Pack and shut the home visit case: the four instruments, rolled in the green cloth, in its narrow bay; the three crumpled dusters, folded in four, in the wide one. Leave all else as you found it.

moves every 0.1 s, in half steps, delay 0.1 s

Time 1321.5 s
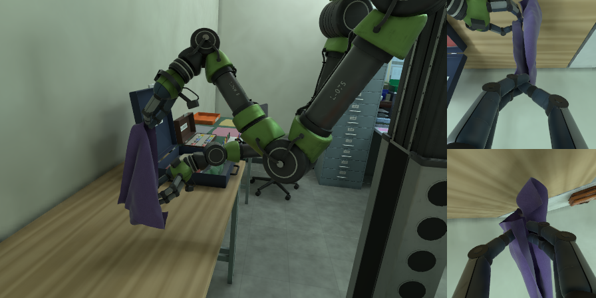C518 R454602439450541424579485440012t500486646i512515647m488515646e580561484 L453542431448584518467500406000t500502642i512504644m488498646e542552401

Rt500506500i500495500m500495500
Rt500506500i500495500m500495500
Rt500506500i500495500m500495500
Rt500506500i500495500m500495500
Rt500505500i500495500m500495500
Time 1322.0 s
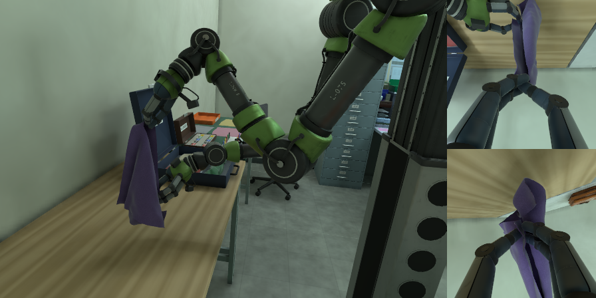C518 R454602439450541424579485440000t500495646i512509647m488509647e580561484 L453542431448584518467500406000t500502642i512504644m488498646e542552401

Ri500494499m500494499
Rt500503499i500493499m500493499
Ri500492499m500493499
Rm500492499
Rt500515493i500489495m500490495
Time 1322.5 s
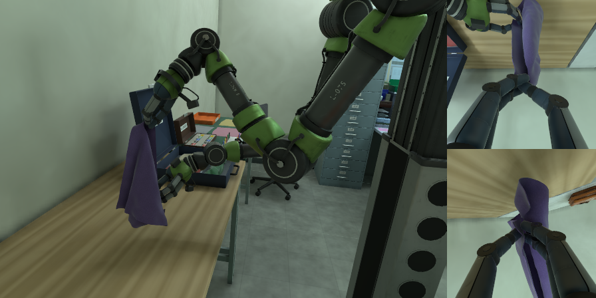C518 R454602439450541424579485440000t500493648i512506649m488506648e580561484 L453542431448584518467500406000t500502642i512504644m488498646e542552401

Rt500526485i500481489m500481490
Rt500536475i500473483m500474484
Rt500534476
hold
Ri500475485
